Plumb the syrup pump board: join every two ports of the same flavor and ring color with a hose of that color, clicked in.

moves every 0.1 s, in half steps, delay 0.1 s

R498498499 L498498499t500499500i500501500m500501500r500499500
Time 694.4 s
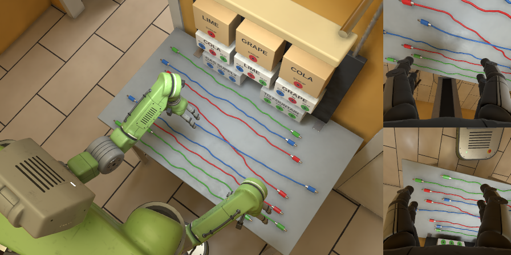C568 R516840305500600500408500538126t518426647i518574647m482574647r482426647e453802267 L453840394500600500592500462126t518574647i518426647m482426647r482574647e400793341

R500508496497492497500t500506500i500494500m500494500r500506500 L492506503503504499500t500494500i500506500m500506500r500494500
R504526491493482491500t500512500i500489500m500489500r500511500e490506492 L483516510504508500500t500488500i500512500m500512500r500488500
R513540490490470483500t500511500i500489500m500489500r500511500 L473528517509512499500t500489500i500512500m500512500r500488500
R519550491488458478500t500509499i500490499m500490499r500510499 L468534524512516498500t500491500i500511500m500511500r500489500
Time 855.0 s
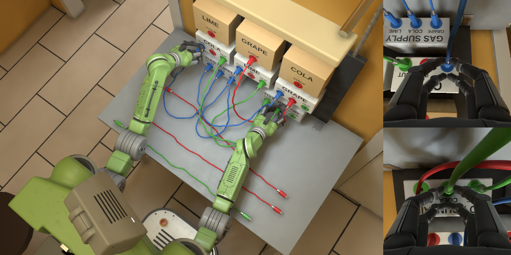C568 R553871410556533576420500559010t518490644i518516645m482504642r482496642e486849292 L471840466550559563422500562009t518513647i518489647m482493647r482508647e411834362

Li500511496
Lm500508496r500493496
Lt500493497i500511496m500508496r500492496
Lt500492497i500512495m500510496r500491496
Lt500491497i500514494m500511495r500489495
Lt500490496m500512494r500488494
L504494502500496500500i500516493m500513494r500487494
L508492506500494500500t500489495i500517492m500514493r500486493
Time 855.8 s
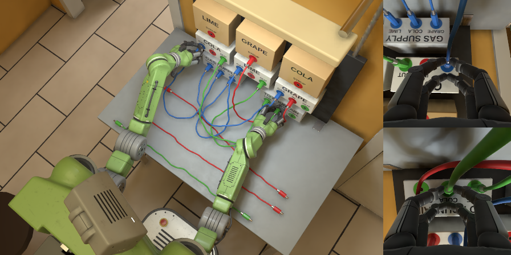C568 R553871410556533576420500559010t518490644i518516645m482504642r482496642e486849292 L471840467550559564421500562005t518511646i518490646m482495646r482506645e411833362

L508492506t500488495i500519491m500515492r500484492
Lt500487494i500520490m500517491r500483491
Li500521490r500482491
Lt500486494i500523489m500519490r500481490
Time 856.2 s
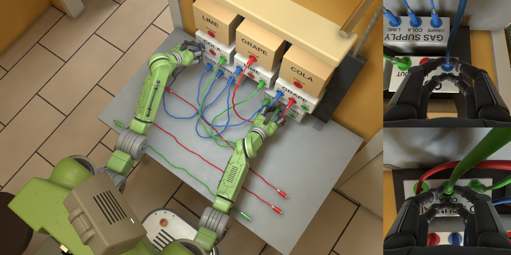C568 R553871410556533576420500559010t518490644i518516645m482504642r482496642e486849292 L472839467548560564420500561004t519510646i518490646m482495645r482506645e412833362

L504496506t500485493i500524488m500520489r500480489
L508494512503502497500t500484492i500525487m500521488r500479488
L513494521503504497500i500526486m500522487r500478487
L513496525501506498500t499483491i500527485m500523486r500477486
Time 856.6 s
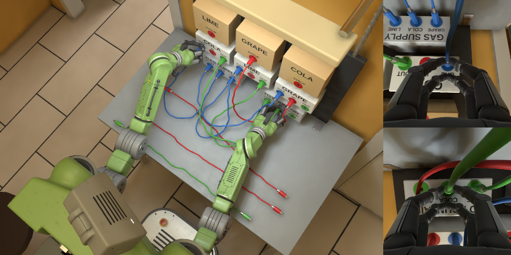C568 R553871410556533576420500559010t518490644i518516645m482504642r482496642e486849293 L472839468550560563422500562004t519510646i518490646m482495645r482506645e412832364

L512496522t499482491i500528485m500524485r500476486
L513496521503502497500t499482491i500530484m500525485r500475485
Lt499482491i500531483m500526484r500474484
L508496512506496496500t499481490i500533482m500527482r500473483
